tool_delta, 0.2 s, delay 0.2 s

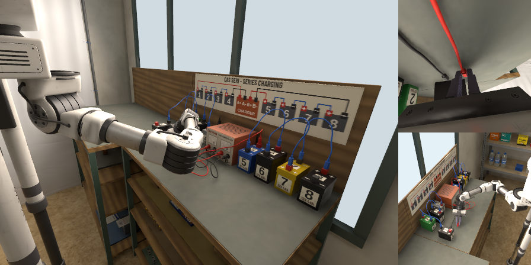R -149 385 899, -51 75 41, -62 0 -78, 13. Base. Camera 410, 1 33 94, 100 -4 0

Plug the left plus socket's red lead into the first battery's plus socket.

R478506475486525482487 B500500500
